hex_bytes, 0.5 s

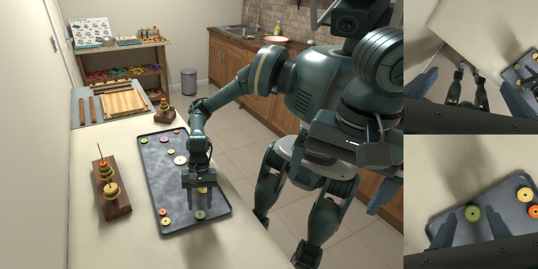R -6 625 484, 3 93 -37, -100 0 -8, 51. L 212 286 257, 0 100 0, -80 0 60, 110. Base. Camera 690, 0 57 82, 100 0 0

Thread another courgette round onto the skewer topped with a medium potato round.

7448029C8800800800905800800800800800800000800800800
